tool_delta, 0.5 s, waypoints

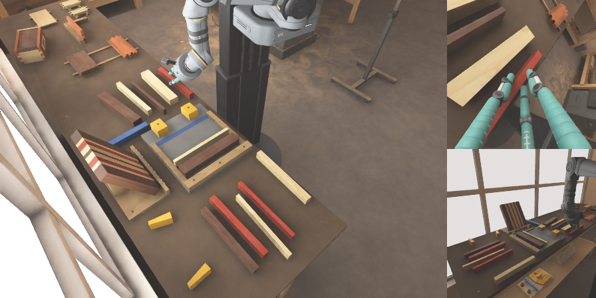R -219 823 1057, -47 71 52, -48 -70 53, 35. Base. Camera 863, 0 78 62, 100 0 0

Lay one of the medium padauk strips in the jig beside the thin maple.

R500496503500500500500 B500500500
